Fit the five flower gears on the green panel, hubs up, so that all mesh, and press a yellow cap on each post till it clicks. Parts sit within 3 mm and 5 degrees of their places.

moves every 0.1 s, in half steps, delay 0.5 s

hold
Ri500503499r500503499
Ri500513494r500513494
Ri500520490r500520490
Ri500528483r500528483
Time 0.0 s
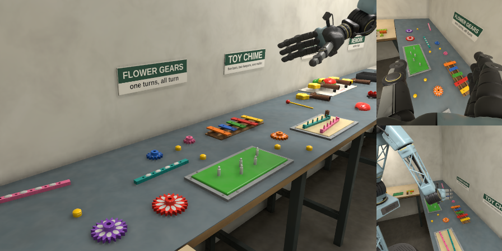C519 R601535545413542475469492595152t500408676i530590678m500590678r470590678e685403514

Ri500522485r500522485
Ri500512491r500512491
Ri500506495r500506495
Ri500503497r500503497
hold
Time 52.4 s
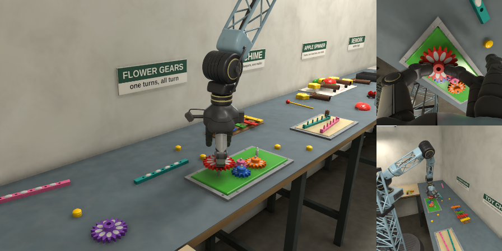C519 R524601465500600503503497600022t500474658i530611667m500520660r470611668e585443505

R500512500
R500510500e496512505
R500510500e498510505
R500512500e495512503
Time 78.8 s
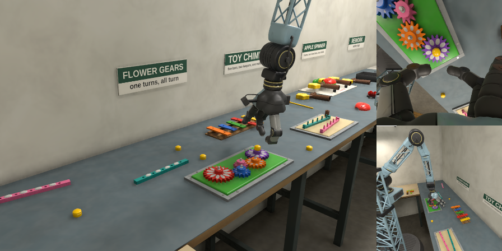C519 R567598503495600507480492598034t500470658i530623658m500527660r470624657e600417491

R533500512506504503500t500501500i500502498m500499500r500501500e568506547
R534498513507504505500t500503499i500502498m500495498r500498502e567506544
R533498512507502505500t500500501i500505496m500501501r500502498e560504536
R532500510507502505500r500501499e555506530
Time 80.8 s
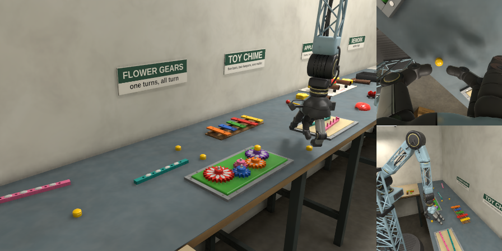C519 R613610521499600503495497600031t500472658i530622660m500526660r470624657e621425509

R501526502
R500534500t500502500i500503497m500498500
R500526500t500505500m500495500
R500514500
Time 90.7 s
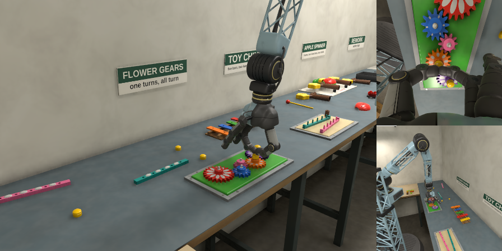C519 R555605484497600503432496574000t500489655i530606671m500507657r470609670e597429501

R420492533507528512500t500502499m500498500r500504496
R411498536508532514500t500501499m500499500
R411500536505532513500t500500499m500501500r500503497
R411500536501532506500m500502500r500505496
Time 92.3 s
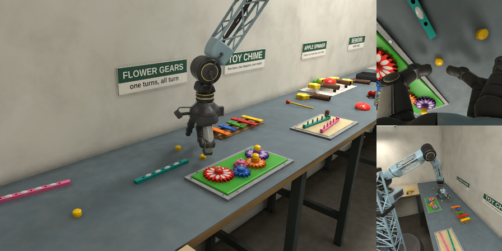C519 R514610501500600503478497598031t500472658i530625657m500526660r470625657e585448508

R498506501
R496514502
R496526502
R498532501t500502500m500498500
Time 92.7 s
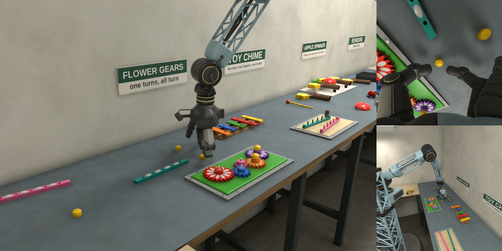C519 R514611501499600503478497598031t500472658i530624657m500526660r470625657e584449508

R501526497t500505500m500495500
R499514498
R500504500t500504500m500495500
Rm500495500
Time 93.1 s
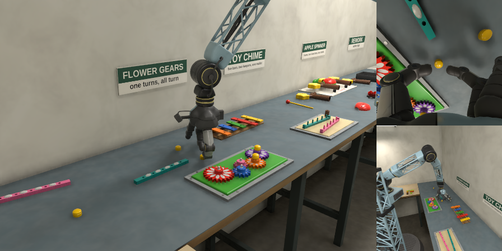C519 R513613502499600503478497598031t500472658i530624657m500526660r470625657e583452509

Rt500503501m500495500
Rm500495500
Rt500499500m500498499r500499501
Rt500501498i500496504m500496497r500495504
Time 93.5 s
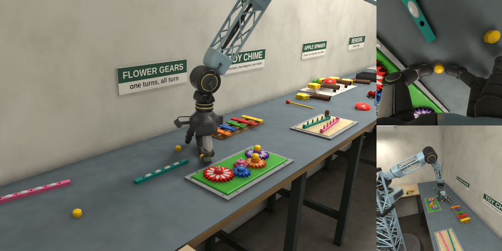C519 R513617501499600503478497598022t500476657i530624657m500521660r470625657e582454509

Rt500503498i500493506m500493496r500493506
Ri500493506r500493506
Rt500505499i500492506r500492506
R501486502t500509497i500492506m500489495r500492506
R501458502t500513494i500492506m500482490r500492506
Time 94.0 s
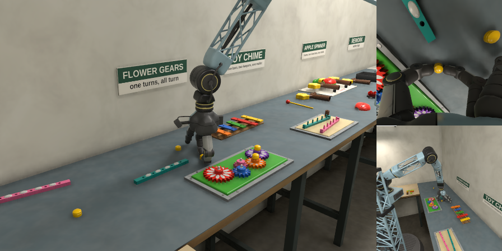C519 R513617501499600503478497598019t500476658i530624657m500518660r470624657e582454509

R511428492501496502500t500513494i500492505m500480489r500492505
R529408478502486504500t500514494i500492505m500479488r500492505
R548416463504476507500i500493504m500479488r500493504
R564442450506466508500i500492504r500493504
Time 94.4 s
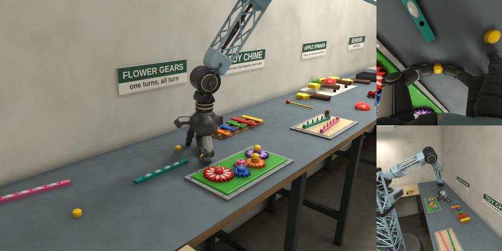C519 R513617501499600503478497598017t500477657i530616664m500516659r470616664e582454509

R575472442505462504500t500513493m500478488r500494503
R579490440502460499500i500494503r500495502
R578500442499462494500i500494503r500496502
R576506443495462491500r500496502
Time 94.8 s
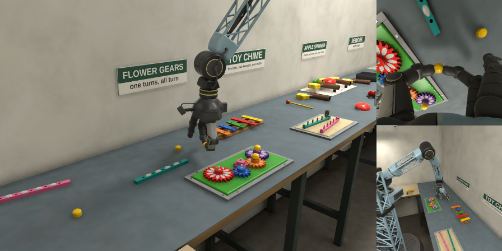C519 R517602499497600504473495596015t500478657i530606671m500516659r470606671e588444507

R562514451494468489500
R540528469496478493500
R519532485497490495500e480518504
Rt500512494i500499500m500480489r500498500e485512501
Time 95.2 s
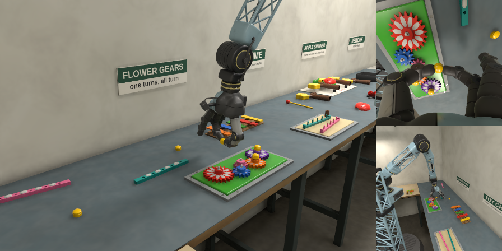C519 R533597486493600506446492584015t500479657i530598675m500516660r470598675e595429500

Rt500510495m500483491
Rt500506497i500498501m500488495r500497501
Ri500499500m500490495r500499501
R500502500
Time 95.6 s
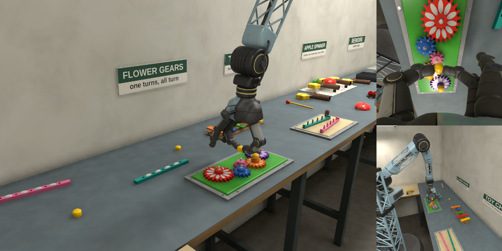C519 R543601479497600503432496574015t500479657i530595676m500516660r470596676e594430501

R501506502t500506497i500501500r500501500
R499512503
R498516501
R499516498
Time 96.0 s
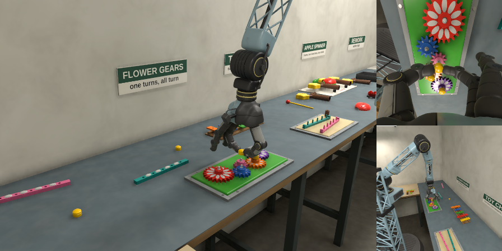C519 R543602479498600502432497574015t500478657i530593677m500517660r470593677e594430500

R499512498
R500510500
hold
R500502500
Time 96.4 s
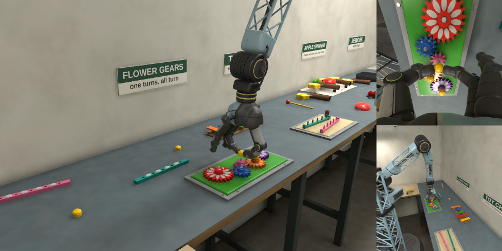C519 R543604480498600502433497574015t500478657i530594677m500517660r470594677e593432501

hold
hold
R500502500t500503499m500494498
Rt500499500m500499500
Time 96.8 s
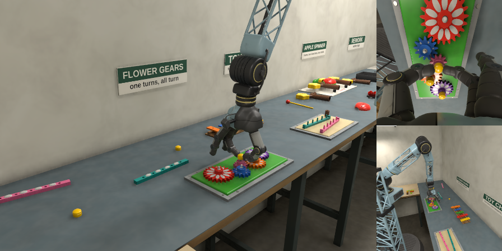C519 R543606479498600502432497574015t500478657i530594677m500517660r470594677e591433501

R500504500m500501500
hold
Rt500499499m500501499
R500498500
R500496500t500495500i500502499m500505499r500502499
R500494500t500494500i500516491m500507499r500516491
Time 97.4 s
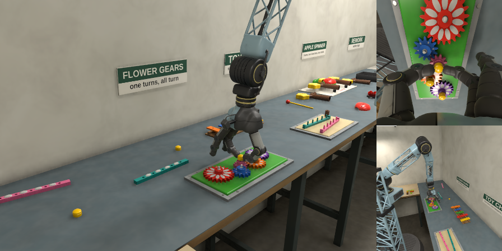C519 R543606479498600502432497574017t500477658i530594677m500518661r470594677e591434501

R500488500t500496501i500521488m500505500r500523486
R503482501t500500501i500520487m500502500r500523485
R503478501i500516489r500516489
R502480499i500511492r500509493
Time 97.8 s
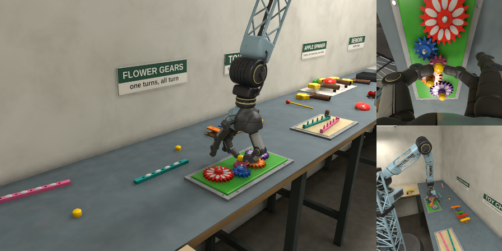C519 R543607479498600502433497574020t500476657i530594677m500519661r470594677e591434501

R499488498i500507494r500505496
hold
Ri500502498r500502498
Rt500502500m500498500
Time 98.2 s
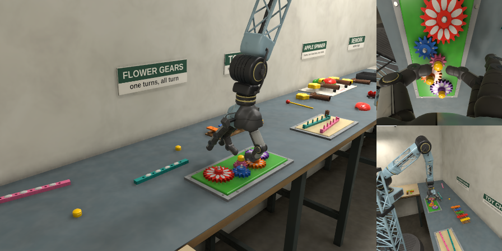C519 R543604480498600502433497574030t500472658i530613666m500525660r470614665e592432501

Rt500505500i500504496m500495500
hold
Rt500504500m500495500
Rt500503500m500495500
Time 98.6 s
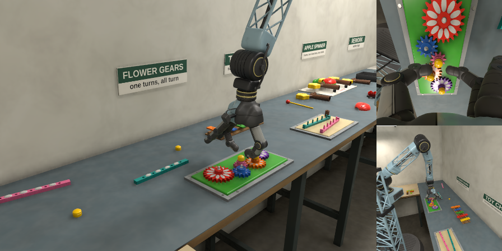C519 R543602479498600502432497574028t500473658i530621660m500525660r470624658e594430501

Rt500503500m500495500
Rt500503500m500495500
Rt500504500m500495500
Rt500504500m500495500
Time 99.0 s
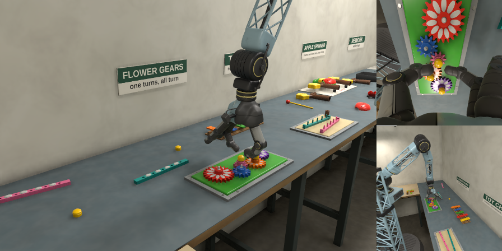C519 R543602479498600502433497574021t500477658i530621660m500521660r470624657e594430501

Rt500504499m500495500
Rt500505499m500495500
Rm500495500
Rt500504500m500497500
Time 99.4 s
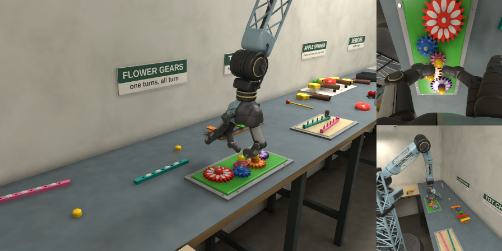C519 R543602479498600502433497574013t500480658i530620661m500515660r470624657e594430501

Rt500504500
Rt500505500
R500506500t500500499m500498499
R500512500t500501499i500502498m500496498r500496504
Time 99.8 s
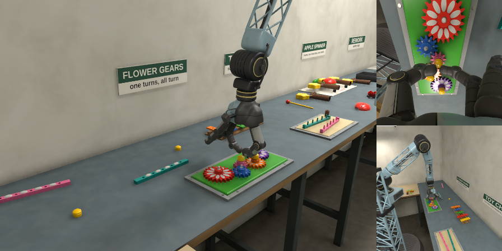C519 R543602479498600502433497574003t500484658i530620661m500510660r470624657e594430501

R500516500i500500499r500494505
R500518500t500502499i500499501m500496498r500493506
R500522500t500503499m500493497r500494505
R500526500t500508496i500501499m500486492r500492506
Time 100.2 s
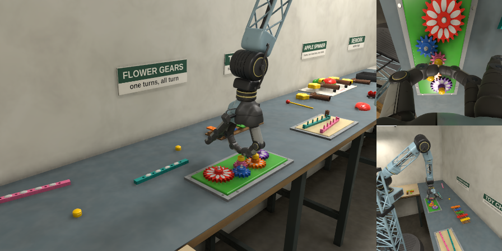C519 R543602479498600502433497574000t500488658i530620661m500508661r470624657e594430501

R500526500t500512494i500497502m500479488r500492506
Ri500494504r500492505
Ri500492506r500492505
Ri500492505r500492505
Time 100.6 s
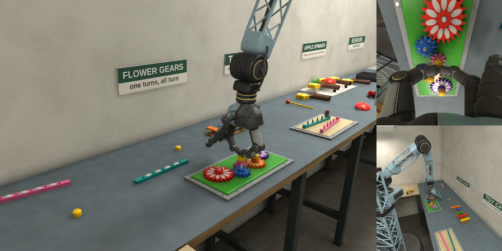C519 R543604480498600502432497574000t500488657i530616664m500507659r470619661e593432501

Ri500492505r500492505
R500514500t500509496i500497502m500483491r500496502
R500504500t500499500i500508495m500497498r500508495
R498486501t500487503i500513490m500515502r500516490
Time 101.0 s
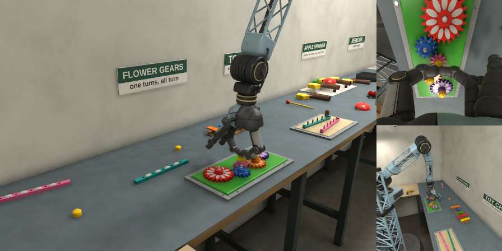C519 R543605479498600502432497574000t500489654i530613666m500507657r470609669e592433501

R495464503501500502500t500482505m500521503r500516489
R475456518505500509500t500484504i500506495r500513490
R447470542511500517500t500490502r500505495
R421486560514500522500t500502499m500498500
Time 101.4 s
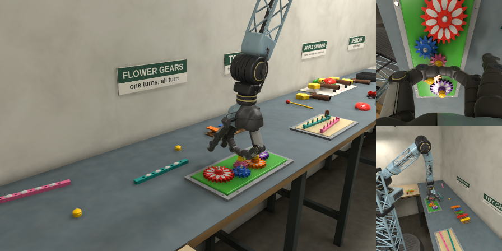C519 R543605479498600502432497574000t500489655i530606671m500507657r470602673e592432501

R413492567516500526500t500501499i500506495m500499500r500505496e477498483
R414492569516500526500t500500499m500501500r500503497e481508494
R412494570514500522500t500498500m500502500e485520506
R419498564510500515500i500505496r500505496e487526514
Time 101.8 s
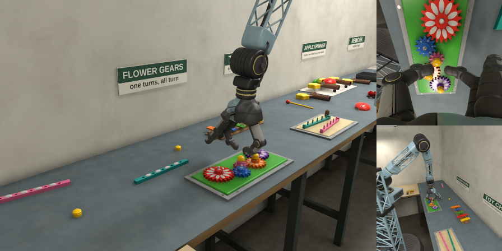C519 R541599481496600503433495574026t500474659i530614666m500523660r470617664e595428499

R435500548504500503500i500505496r500504497e490528519
R454502536497500495500i500505496e498532530
R460502531495500491500i500504496r500505496e510544544
R462504531494500492500r500504496e512550548
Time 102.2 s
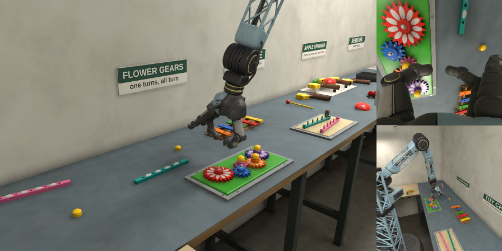C519 R525597493480597513435477572028t500473658i530617663m500525660r470619662e592428496

R454506536492500489500i500503497e507562551
R437510547489500483500i500503497r500504497e495584555
R425518556486500478500e481606553
R431536553487500480500r500503497e466616543
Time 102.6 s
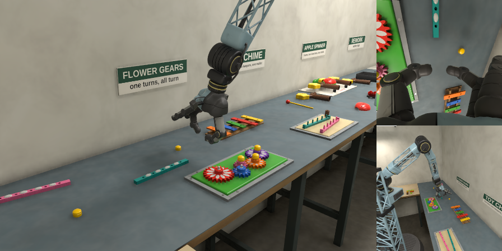C519 R511597504478596515435474572031t500472658i530622659m500526660r470621661e591435503

R445552541489500483500i500503497e457608525
R467558522e463580511
R487550509
R500528500503500501500i500503497
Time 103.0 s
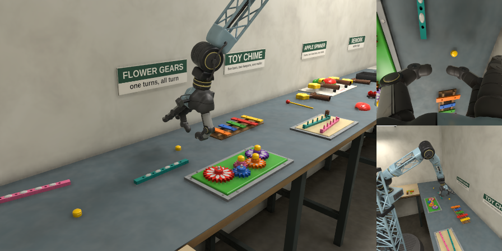C519 R502598511486598510434483573031t500472658i530621660m500526660r470621660e591446511

hold
Ri500503497
Ri500503497
Ri500503497
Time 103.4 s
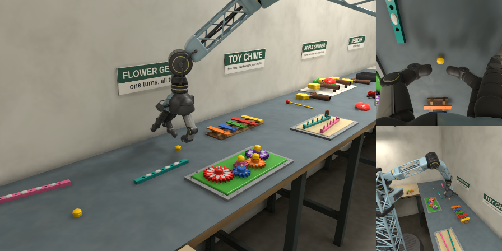C519 R491607520498600501433498574031t500472658i530620661m500526660r470624657e584467517

R499504503
R499510507
R499520507
R500530504i500509492
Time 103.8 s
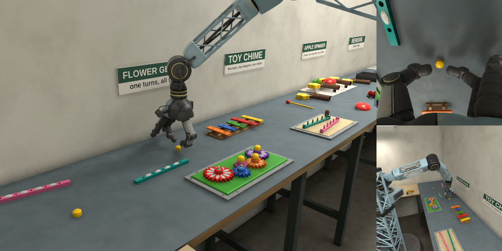C519 R491611520498600502433497574031t500472658i530618663m500526660r470624657e583469517

R500530500t500504500m500496500
R499520498t500505500m500495500
Rm500495500
R500504500m500495500
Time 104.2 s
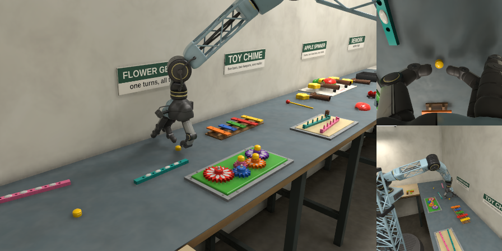C519 R491612520498600503433497574031t500472658i530616665m500526660r470624657e583470517

Rt500503500m500495500
Rm500495500
Rt500503501m500495500
Rt500499500i500504496m500498499
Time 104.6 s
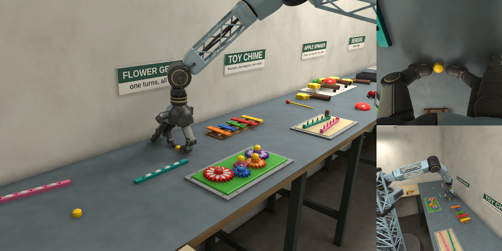C519 R491617521498600502433497574026t500474657i530620661m500523660r470624657e582474518

Rt500502499i500502499m500496497r500495504
Rt500504498i500497502m500494496r500493506
Ri500494505r500492506
R500496500t500506498i500492506m500492496r500492506
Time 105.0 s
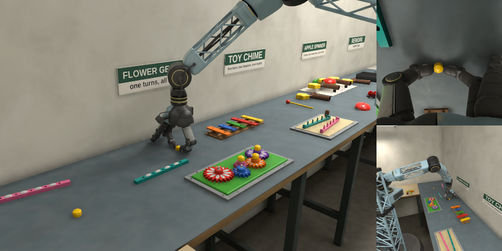C519 R491617521498600502433497574019t500476657i530620661m500518660r470624657e582474518

R500474500t500510496i500492506m500486492r500492506
R501446497t500512494i500494504m500481489r500492505
R509420484503504505500t500508496i500498501m500486493r500492505
R520414469505508509500t500506498i500500499m500490496r500492505
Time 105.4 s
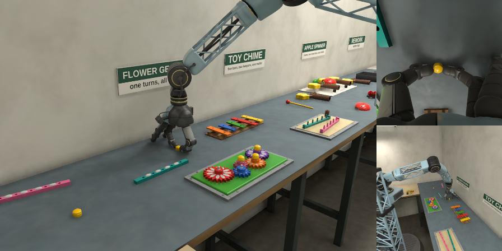C519 R491617521498600502433497574017t500476657i530619662m500516659r470619661e582474518

R533428448508514516500m500491497r500492505e526386464
R541448433510518519500r500492505
R544470429509518520500t500507497m500488494r500492504
R539484436507514517500t500508496m500485492
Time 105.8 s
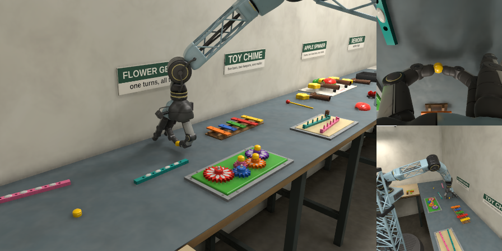C519 R491610520497600503433496574015t500478656i530606671m500516659r470609668e583471517

R536494444504514516500m500486492r500496502
R533496446503514514500t500506497i500505497m500489494r500496502
R534496445502514512500t500506498m500490495r500497501
R533498448501514511500t500507497i500506496m500488494r500499500e489466458
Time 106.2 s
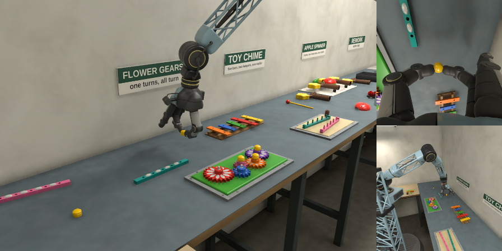C519 R497597510486599510442484580015t500478657i530602674m500516660r470600674e588449511

R533500444497514506500t500508496m500486492e511490499
R539504436489518497500t500507497i500503498m500488494e517502518
R545506426484520483500m500489494e507504510
R547508414482522478500t500508497i500504497m500487493e496506502
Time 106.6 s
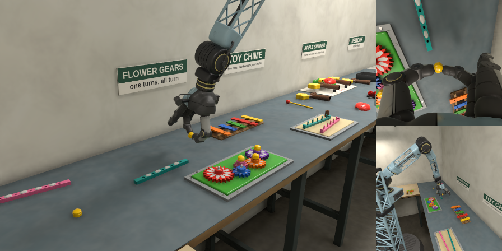C519 R504595499477596515452475584015t500478657i530602674m500516660r470595677e585434497

R549508410482522475500t500509496m500485492e493510504
R549508417485522476500t500511495m500483490
R541512428488520477500t500512494m500481489
R527524449492514484500t500513493m500479487
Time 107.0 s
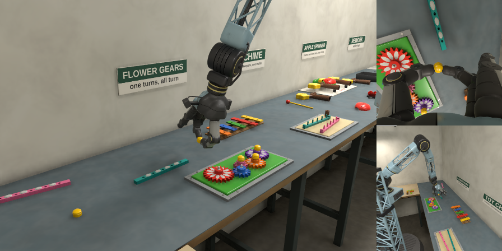C519 R513596485479597513463480591015t500478657i530604673m500516660r470594676e585430493

R515532474495508491500
R505524493t500514493m500478487
R501510497499500498500t500511495i500505497m500483491r500499501
Rt500507497m500488494r500497501
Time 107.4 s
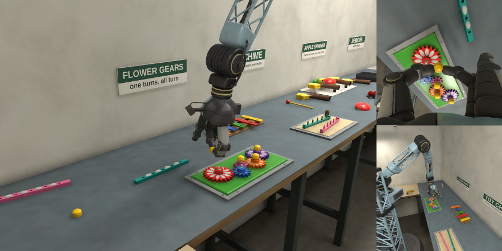C519 R522597470493600506474492596014t500478657i530602674m500516660r470594676e584431493

Rt500506498m500489495r500498501
Rr500500499
R500502500i500503498r500502499
R502508499
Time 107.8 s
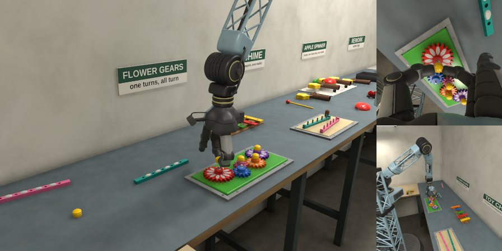C519 R524602465499600504479496598014t500479657i530602674m500516660r470594676e580435493

R502514499
R500518500
R500518500
R500514500
